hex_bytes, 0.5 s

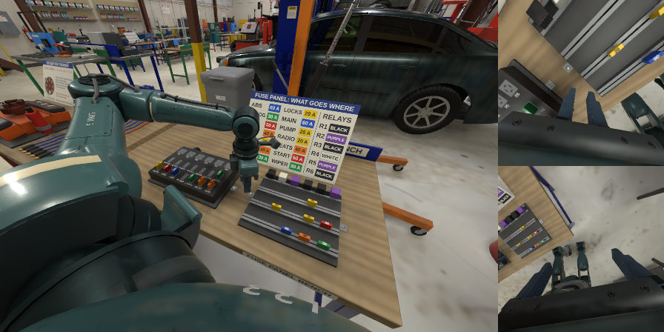R 395 46 44, 0 100 0, 73 0 -68, 110. L -8 384 367, -1 100 1, 16 1 -99, 22. Base. Head 43 40. Camera 486, 0 64 77, 100 0 0

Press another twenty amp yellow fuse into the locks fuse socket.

800800800800800800000B979ED8838017FBCBDCD3800800800800800
